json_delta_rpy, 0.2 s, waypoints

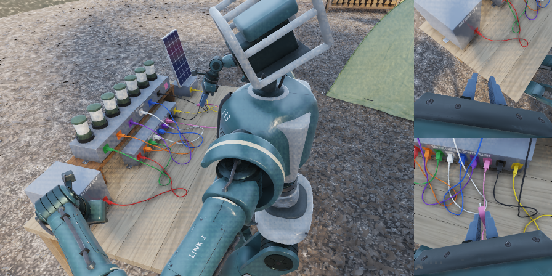R 382 -465 146, 34 17 -92, 43 -90 -1, 12. L 417 310 222, 21 -42 -88, -91 -42 -1, 25. Base. Camera -23 625 813, 27 -75 -61, -95 -30 -5

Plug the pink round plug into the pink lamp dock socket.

{"right": {"position": {"x": 0.0, "y": -0.6, "z": -0.4}, "rotation": {"roll": 0.1, "pitch": 0.0, "yaw": 0.0}, "grip": 0.00}, "left": {"position": {"x": 0.3, "y": -0.5, "z": 0.3}, "rotation": {"roll": 0.1, "pitch": 0.0, "yaw": 0.0}}, "base": {"forward": -0.1, "left": -22.6, "turn_left": 0.1}}
